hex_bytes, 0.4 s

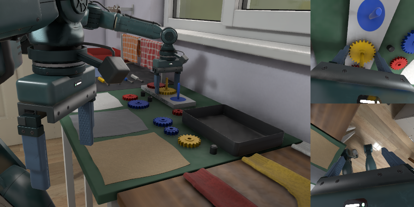R -119 197 346, 0 100 0, -23 0 -97, 110. L 55 294 1057, 0 100 0, -89 0 -45, 75. Base. Camera 327, 1 32 95, 100 -3 0

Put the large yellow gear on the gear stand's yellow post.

8008008008008008000008008007E6800800800317800800800
